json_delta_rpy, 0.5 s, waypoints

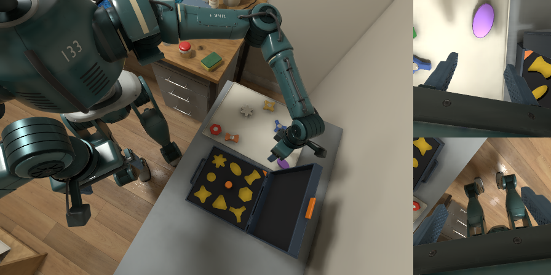R 352 9 293, 0 0 -100, 0 -100 0, 110. L 460 486 77, 0 -1 -100, 28 -96 1, 70. Base. Camera 517 155 731, -32 18 -93, 47 88 1

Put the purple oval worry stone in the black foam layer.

{"right": {"position": {"x": 0.2, "y": -0.1, "z": -0.1}}, "left": {"position": {"x": 41.1, "y": 35.7, "z": -24.5}, "rotation": {"roll": 0.6, "pitch": 0.2, "yaw": -5.5}}}
